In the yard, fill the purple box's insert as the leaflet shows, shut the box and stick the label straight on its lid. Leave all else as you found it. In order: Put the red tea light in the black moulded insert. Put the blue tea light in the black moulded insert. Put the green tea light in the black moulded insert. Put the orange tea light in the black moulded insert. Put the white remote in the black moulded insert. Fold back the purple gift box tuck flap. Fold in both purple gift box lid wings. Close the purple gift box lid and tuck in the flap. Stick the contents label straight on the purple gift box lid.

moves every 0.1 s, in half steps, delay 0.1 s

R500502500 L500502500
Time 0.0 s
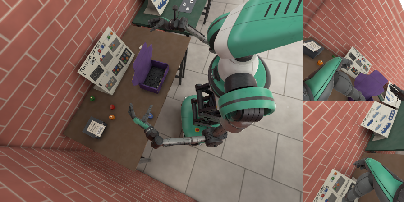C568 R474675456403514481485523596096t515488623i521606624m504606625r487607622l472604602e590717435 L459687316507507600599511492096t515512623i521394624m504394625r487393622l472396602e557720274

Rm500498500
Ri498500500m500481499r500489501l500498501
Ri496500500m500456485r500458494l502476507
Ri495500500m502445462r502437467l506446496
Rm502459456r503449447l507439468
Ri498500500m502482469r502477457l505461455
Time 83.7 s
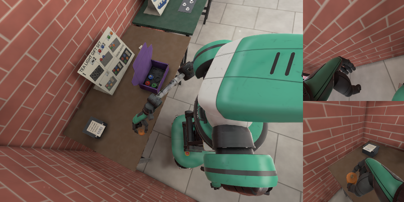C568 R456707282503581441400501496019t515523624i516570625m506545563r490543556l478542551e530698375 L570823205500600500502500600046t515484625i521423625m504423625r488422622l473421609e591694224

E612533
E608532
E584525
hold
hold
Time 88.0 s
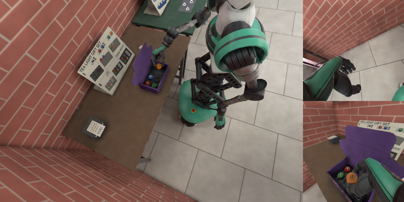C568 R484707398500581441400501501019t515523624i516570625m506545563r490543556l478542551e562698486 L594822315500600500507500600046t515484625i521423625m504423625r488422622l473421609e616694333

hold
hold
hold
hold
hold
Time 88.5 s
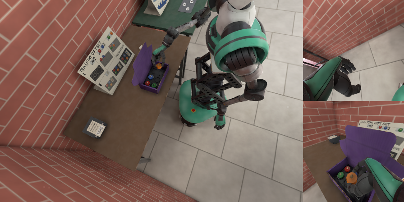C568 R484707397500581441400501501019t515523624i516570625m506545563r490543556l478542551e562698486 L594823315500600500507500600046t515484625i521423625m504423625r488422622l473421609e616694333

R500504498
R496514494500496500500
R490528490502492500500
R487538485502488502500
R485544483502486502500
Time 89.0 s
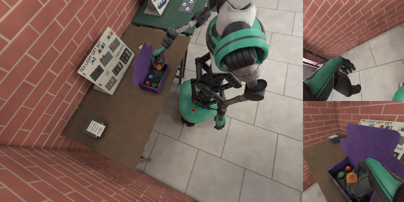C568 R483710396502581442400501498019t515523624i516570625m506545563r490543556l478542551e562698486 L594823315500600500507500600046t515484625i521423625m504423625r488422622l473421609e616694333

R486540487502490500500
R490530490502492500500
hold
hold
R500502500
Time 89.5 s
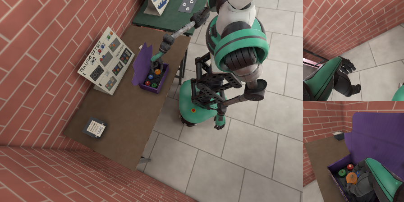C568 R481718393506582443401500489019t515523624i516570625m506545563r490543556l478542551e559698484 L594823315500600500507500600046t515484625i521423625m504423625r488422622l473421609e616694333

hold
hold
hold
R494520490
R489540482498502500500
R487558477498504500500
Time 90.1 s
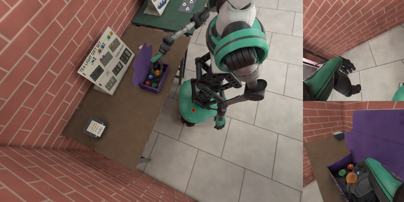C568 R480719392506582443401500489019t515523624i516570625m506545563r490543556l478542551e559698483 L594823315500600500507500600046t515484625i521423625m504423625r488422622l473421609e616694333

R489568480
R492564488
R498548496
R500528500
hold
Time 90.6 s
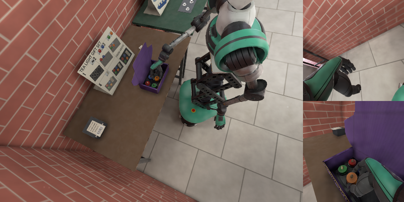C568 R478734388506582442400500491019t515523624i516570625m506545563r490543556l478542551e561701478 L594823315500600500507500600046t515484625i521423625m504423625r488422622l473421609e616694333

R500502500
hold
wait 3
R498504500502500502500
R498508500
R500510500
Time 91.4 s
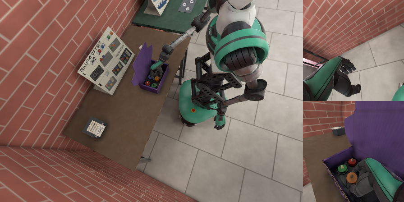C568 R478735388505582443400500491019t515523624i516570625m506545563r490543556l478542551e561701478 L594823315500600500507500600046t515484625i521423625m504423625r488422622l473421609e616694333

R500510500
R500512500
R500514500
R500512500
R500502500
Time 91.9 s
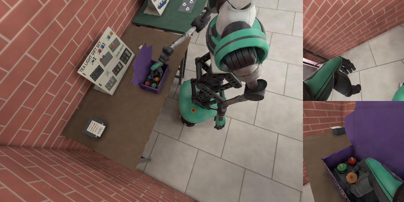C568 R478737388504582443400499491019t516523624i516570625m506545563r490543556l478542551e561701477 L594823315500600500507500600046t515484625i521423625m504423625r488422622l473421609e616694333

hold
hold
hold
hold
hold
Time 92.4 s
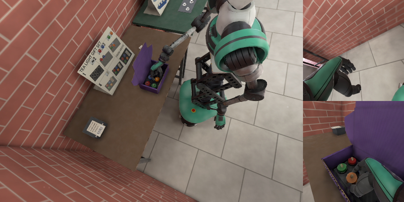C568 R478737388505582443400499491019t516523624i516570625m506545563r490543556l478542551e561701477 L594823315500600500507500600046t515484625i521423625m504423625r488422622l473421609e616694333

Rt500510498i500491498
Rt500504499i500496499
Rt500499500i500501500
Rt500499500
Rt500498500i501502500
Rt500498500i500502500
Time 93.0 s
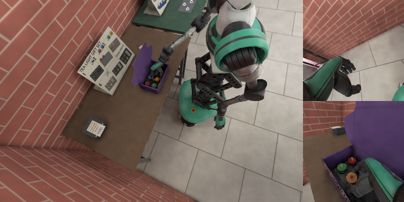C568 R478737388505582443400499491021t516522624i516571625m506545563r490543556l478542551e561701477 L594823315500600500507500600046t515484625i521423625m504423625r488422622l473421609e616694333

Rt500496500i500504500
R500502500t500496500i500503500
hold
Ri500501500m500499505r500499502l500499501
Rt499499500i499501500m500498507r500498506l501498506
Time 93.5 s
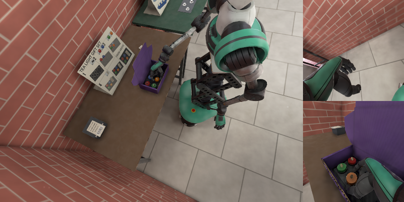C568 R478737388505582443400499491027t516517624i516576625m506545563r490543556l478542551e561701477 L594823315500600500507500600046t515484625i521423625m504423625r488422622l473421609e616694333

Rm500499509r500499505l500499504
Rm500500506r500499503l500499503
Rm500501504r501498503l501499503
Rr501498504
Rr500499503 L498502500
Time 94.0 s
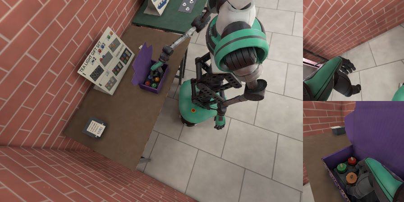C568 R478737388505582443400499491028t515517624i515576625m506543572r490541561l478540555e561701477 L594823315500600500507500600046t515484625i521423625m504423625r488422622l473421609e616694333

R500486502m500500501l500500502 L484496501502502502500
R500468502r500501501 L464490503504506504500
R502456504r500501501 L440486506506510504500
R504454506r500501501 L420482509510514506500
R508450510 L405482512514514507500
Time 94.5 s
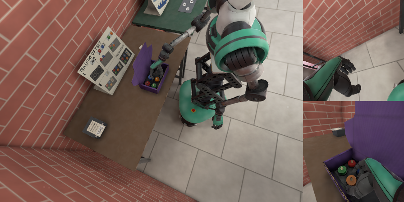C568 R478732388504582443400499491028t515517624i515576625m506544574r490540565l479539559e561701478 L589821315498600502510498599046t515484625i521423625m504423625r488422622l473421609e617693331

R511444516 L399484512516514507500
R519434525500498500500 L395486514518516505500e477504463
R529424533500496498500 L397490514520516505500e470506459
R534418541500490498500 L393492516522516505500e461508460
R536418549500484500500 L395494516524516505500e453510460
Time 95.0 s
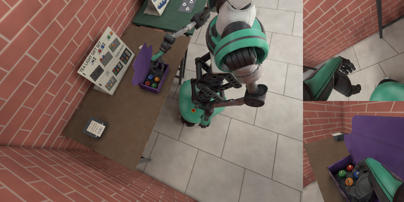C568 R481716393505582443400499491028t515517624i515576625m506544574r490540566l479539559e561698485 L563816320495599516524486596046t515484625i521423625m504423625r488422622l473421609e613693323

R530420557500478500500 L393496516526516505500e444510458
R524422565500472498500 L393498514526518505500e434510455
R513430573498468496500 L397500514528518505500e428508455
R507436582498464496500 L401504512530520507500e420504457
R500450592494468494500 L412506511530520509500e415500461
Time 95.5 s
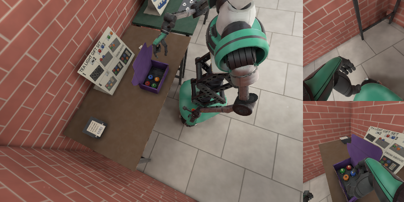C568 R490693410517582445404500470028t515517624i515576625m506544574r490540566l479539559e559687501 L533814326496591541540465584046t515484625i521423625m504423625r488422622l473421609e597696312

R496462600492472492500 L422506509528520513500e413494467
R492482604492480490500 L438510510523522517500e419496479
R488498606492488488500 L448514512519522521500e426500493
R480518603494494490500 L461520521511518526500
R470532599500496494500 L473522533501514530500
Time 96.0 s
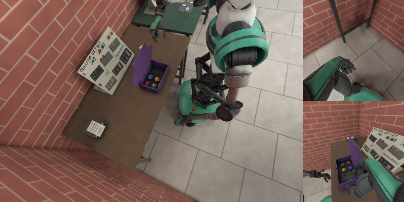C568 R490684433532578446413503452028t515517624i515576625m506544574r490540566l479539559e563677512 L515815330495580560559453566046t515484625i521423625m504423625r488422622l473421609e575696306

R461544589506494500500 L486522550493512530500
R451552576512492508500 L498522556485508529500
R444560560517488515500 L512520560479504529500
R436562548521484521500 L526516561477502527500
R433562537523482523500 L542506560479502525500
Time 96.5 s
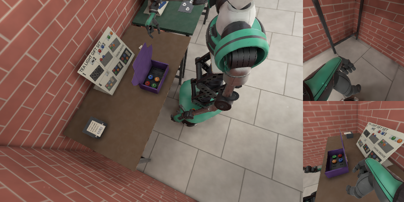C568 R480694457535580451416505447028t515517624i515576625m506544574r490540566l479539559e561676512 L508819340481579558576474559046t515484625i521423625m504423625r488422622l473420609e580705327

R429564529523482525500 L558498556481502521500
R427566527523482523500 L558492540487502516500
R427568527521484521500 L547490522494502510500
R429566525519486517500 L528494507
R433564523516488513500 L512500504
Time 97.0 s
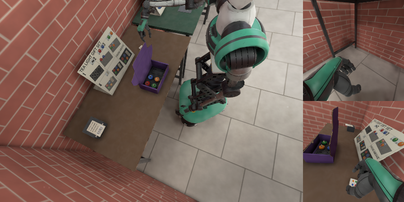C568 R459713468524594475426500432028t515517624i515576625m506544574r490540566l479539559e546677504 L520818352466582546581500559046t515484625i521423625m504423625r488422622l473420609e592706344

R445552522510492510500
R459538518506496506500 L502502500
R478522511
hold
hold
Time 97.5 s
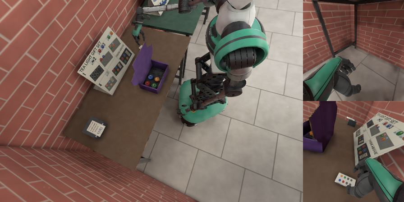C568 R447725473519597483431501427028t515517624i515576625m506544574r490540566l479539559e535674495 L521818353466582546581500559046t515484625i521423625m504423625r488422622l473420609e594705345

R498518496502498502500t500498500i500502500
R494538494502496502500t500496500i500505500
R492554492500494502500
R494560490500494502500
R498554492
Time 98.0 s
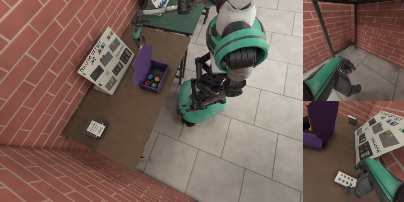C568 R446732472518597484433501426033t515514624i515580625m506544574r490540566l479539559e533674491 L521818353466582546581500559046t515484625i521423625m504423625r488422622l473420609e594705344

R502540496
R502522498
R502510500
hold
hold
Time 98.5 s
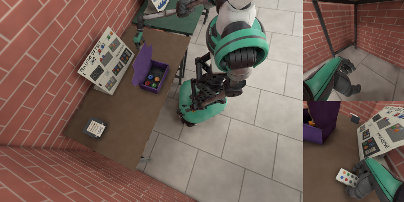C568 R446740471518597485434500425034t515513624i515581625m506544574r490540566l479539559e531675488 L521818353466582546581500559046t515484625i521423625m504423625r488422622l473420609e594705344

hold
R500504500
R500508500
R500512500
R500502500
hold
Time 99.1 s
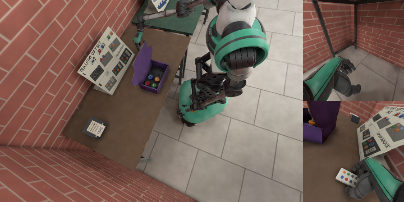C568 R446741471518597485434500425035t515512624i515581625m506544574r490540566l479539559e530675487 L521818353466582546581500559046t515484625i521423625m504423625r488422622l473420609e594705344

hold
hold
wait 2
R500502502500500498500t500503500i500498500
Rt500508500i500493500
R500502500500498498500t500512500i500488500
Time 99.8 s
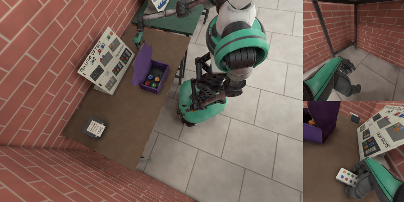C568 R446741471518597485434501425034t515513624i515581625m506544574r490540566l479539559e530675487 L521818353466582546581500559046t515484625i521423625m504423625r488422622l473420609e594705344

Rt500501500i500499500
Rt500505500i500495500m500500499r500500499l500500499
Rt500509498i501491498m500500497r500500497l501500497
Rt500513498i501487498
R500498502m500500497r500500497l501501497
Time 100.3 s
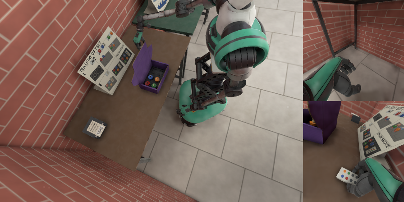C568 R446741471519597485435501424021t515522624i515573625m506544572r490540564l479539557e530674487 L521818353466582546581500559046t515484625i521423625m504423625r488422622l473420609e594705344

R500480500t501512498i501488498m500500497r500500497l501501497
R500458502500502500500m500500497
R502438506500512500500m500500497r500500497l500500498
R506426512500524502500m500500497l500500498
R507416516502532502500m500500497r500501497l500500498
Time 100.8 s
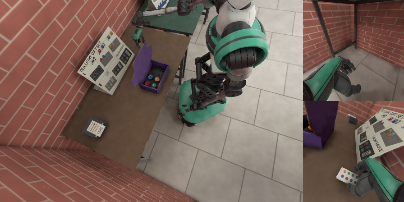C568 R446730472518597484430501428021t515522624i515572625m506544568r490540560l479540554e533675491 L521818353466582546581500559046t515484625i521423625m504423625r488422622l473420609e594705344

R511412518502536502500
R511408520500538502500m500500497l500501499
R513404521500538502500m500501498r499501499
R513400523500536504500
R515400523502536504500
